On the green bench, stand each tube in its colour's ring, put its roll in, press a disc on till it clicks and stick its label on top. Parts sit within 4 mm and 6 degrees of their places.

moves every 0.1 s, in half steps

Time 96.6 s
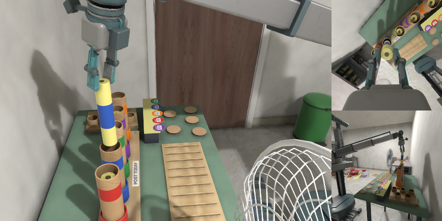C531 R466559376479597514556500583032e500511376

R500520500
R500556500
R500592500
R500612500
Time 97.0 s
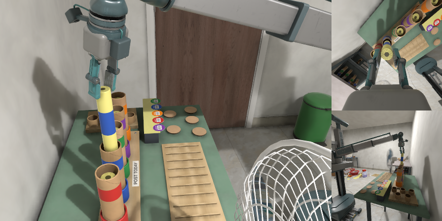C531 R466566376479597514556500583032e500517376

R500616500
R500616500
R500612500
R500602500
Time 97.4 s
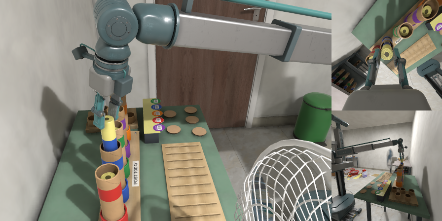C531 R466585376479597514556500583032e500534376

R502586500
R502566500
R500546500500500502510
R500524500
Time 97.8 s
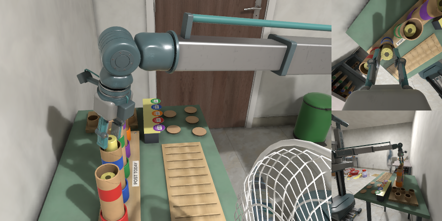C531 R466597376479597514556500583032e501546376

hold
hold
hold
hold
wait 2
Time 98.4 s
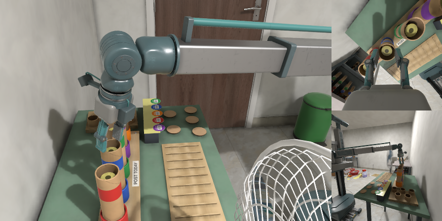C531 R466598376478597514556501583042e501547376

R506468511500498498500
R513442529499496496524
R530436560499492494500
R547456590497490493500
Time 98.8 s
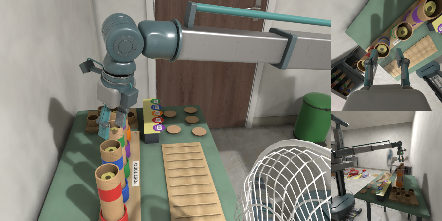C531 R468591381480597513554500584050e502540380

R555488610498488491500
R560508619496488491500
R559524621496488491500
R560536619496488491500
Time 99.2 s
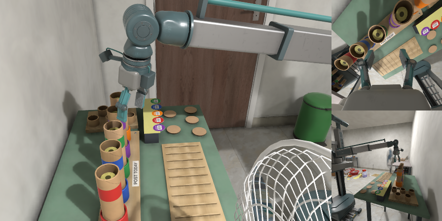C531 R478592400484598510548499588066e510540399

R558546616496488491500
R556552614498488491500
R555558612498488491500
R555564610498488491500
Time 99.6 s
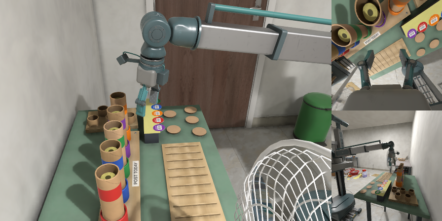C531 R487600419488599507542499591066e517546417

R553568607496488491500
R552570605496488491500
R550574603496488491500
R551578601498488491500
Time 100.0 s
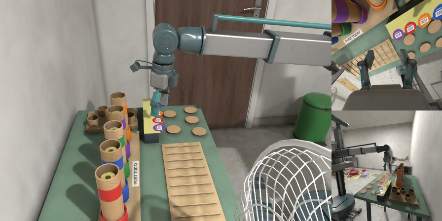C531 R495612436493600503535499594066e523556434

R549582598498488491500
R548588594498488491500
R545590588495488493500
R540590579497490493500
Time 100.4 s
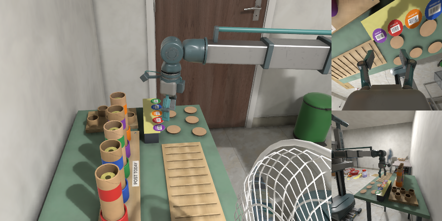C531 R503626452497600501529500596066e529568449

R531582563497492493500
R523570543499494494500
R512546523
hold
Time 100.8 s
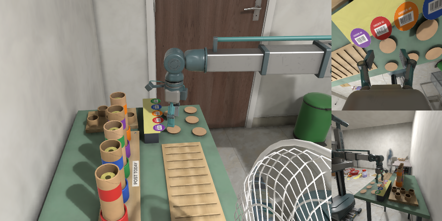C531 R506637459500600500526500597066e531579457

R501508504500498500500
hold
hold
hold
R500524500
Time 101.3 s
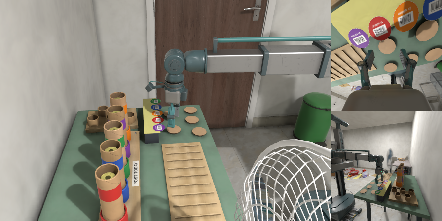C531 R506638459500600500525500597066e531580458

R502548500
R502560500
R500552500
R500534500
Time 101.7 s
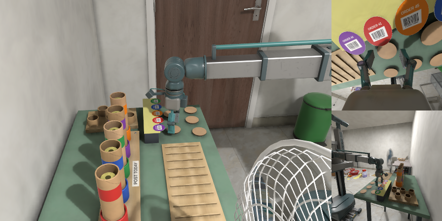C531 R506645459500600500525500597066e531587458

hold
hold
R500500500500500500478
hold
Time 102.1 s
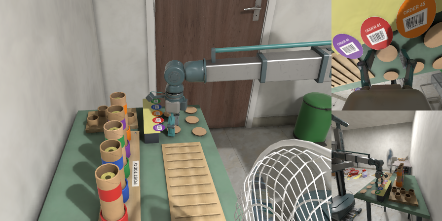C531 R506648459500600500525500597066e531589458

hold
hold
hold
hold
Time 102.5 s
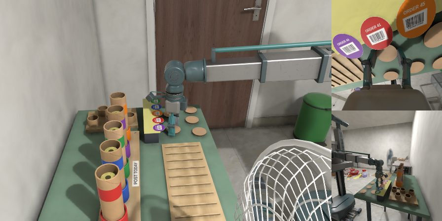C531 R506648459500600500525500597052e531589458

hold
hold
R505470493
R511440482
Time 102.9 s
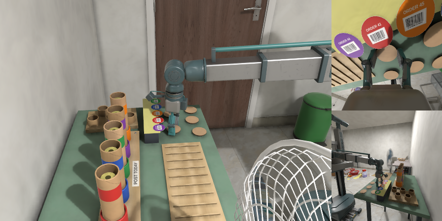C531 R506647459500600500525500597052e531588458

R525418454
R536418425
R536424401
R531428388
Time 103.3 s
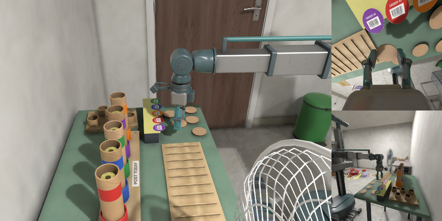C531 R512632447500600500525500597052e536577449

R520428382
R510432380
R498434378
R488436376
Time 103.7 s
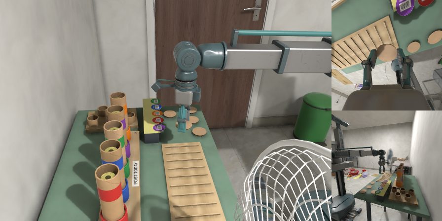C531 R514621427500600500525500597052e539567432

R478438376
R470440377
R461444379
R453444382
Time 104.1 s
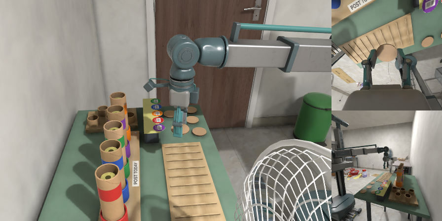C531 R509611407500600500525500597052e534558415

R446448382
R440450383
R433452386
R429456389
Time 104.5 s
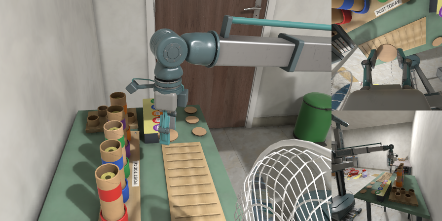C531 R499603388500600500525500597052e524550397

R422458392498500500500
R418460395
R413464397
R409468400
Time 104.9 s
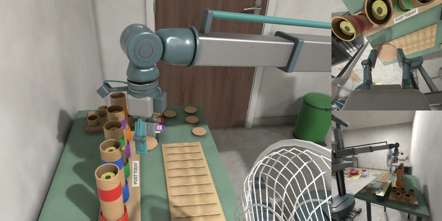C531 R486597371500600500525500597052e511544382

R408474404500500500500
R408480412
R420492428
R435504443
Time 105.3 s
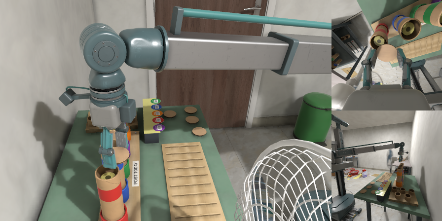C531 R472594357501600500525500597052e496540367

R459508466
hold
hold
hold
R500500500
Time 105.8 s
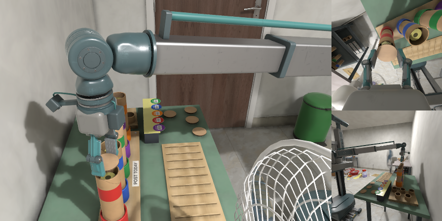C531 R468595354500600500525500597052e491541363

hold
R500506500
R500520500
R500530500
R500532500
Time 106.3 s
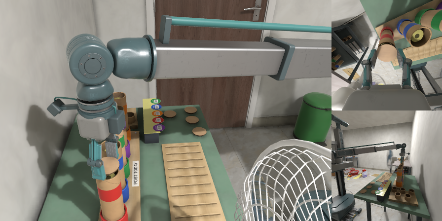C531 R468598354500600500525500597052e491543363

R500528500
R500524500
R500522500
R500520500
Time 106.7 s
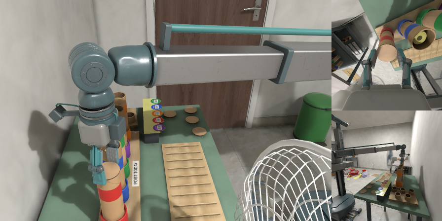C531 R468601354500600500525500597052e491547363

R500520500
hold
R500516500
R500506500
R500498500
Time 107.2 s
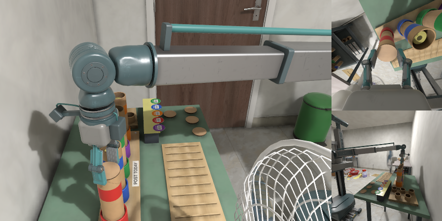C531 R468601354500600500525500597052e491547363

R500492500
R500488500
hold
hold
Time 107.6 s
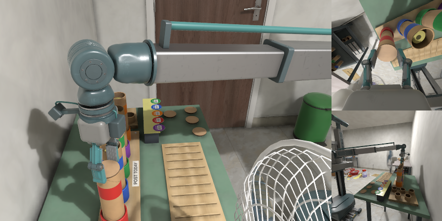C531 R468599354500600500525500597052e491546363

hold
hold
R500504500
R500510500498500500512
hold
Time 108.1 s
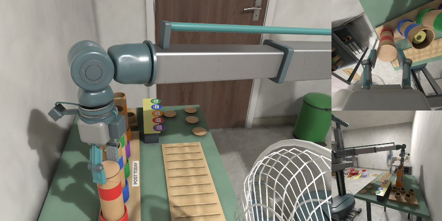C531 R468600354500600500525500597055e491546363

hold
hold
R502496502
R508470512
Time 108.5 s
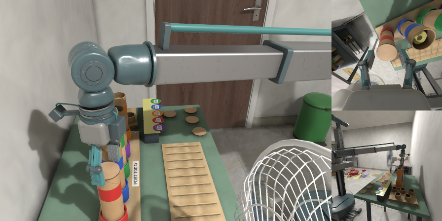C531 R468600354501600499525501597064e491547364

R518442526500498500500
R537434556
R554450585500496500503
R566476606502494500500
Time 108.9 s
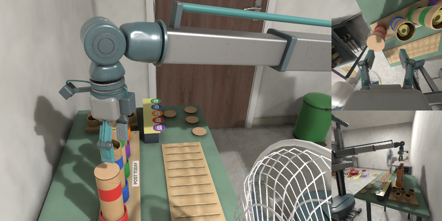C531 R474591363500600499524501597067e495539371

R572496615
R572510617502494500500
R574518615
R572528615500494500500
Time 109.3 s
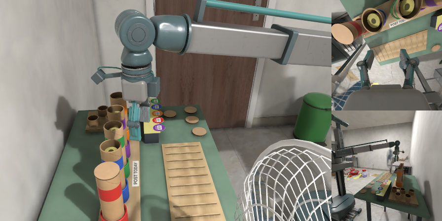C531 R485592382500600500521500598067e507539388

R573532613
R570538615500494500500
R571540613
R569546612500494498500
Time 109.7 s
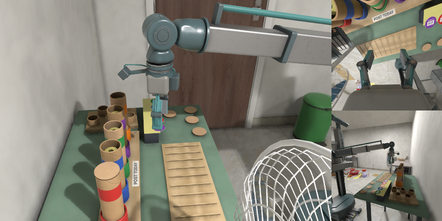C531 R497598401500600499518501598067e520545405

R569550610
R570552608500494498500
R570554608502494500500
R568556606
